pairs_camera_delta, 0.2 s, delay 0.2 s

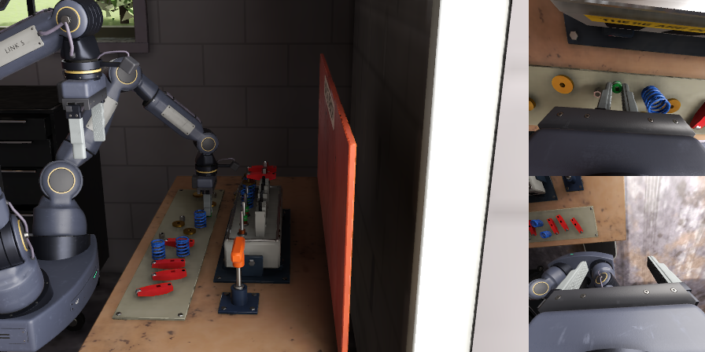R -320 -61 1145, 0 95 31, -4 31 -95, 110. L -175 107 1943, 0 95 31, -4 31 -95, 17. Base. Camera 738, -1 -95 -32

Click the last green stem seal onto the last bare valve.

R: position x=+0 y=+0 z=+0 rotation rx=+0.0 ry=+0.0 rz=-0.1 | L: position x=+8 y=-51 z=-42 rotation rx=+0.0 ry=-1.2 rz=-0.4 grip=-17 | base forward=+0 left=+0 turn_left=+0.0
